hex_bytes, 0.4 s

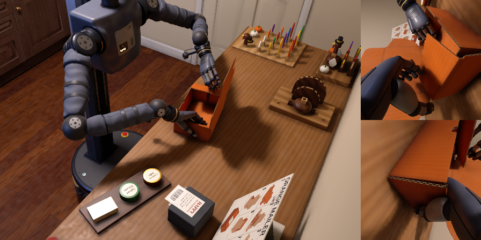R 124 1088 1081, 60 70 -38, 49 6 87, 8, tips 15 44 124, 21 67 124, 4 65 125, -12 66 122, -27 89 109. L 213 996 1309, 63 70 -33, 34 13 93, 64, tips 15 -7 124, 20 -86 126, 4 -86 125, -12 -87 122, -27 -89 109. Base. Camera 1118, 4 68 73, 100 -6 0

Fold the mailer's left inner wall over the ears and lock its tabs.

800800800800800800FFF80080080080080080080080080080080080080080080093872A93F7557FA8A552480080080080F7F27F3800800800800800800800800800800800800
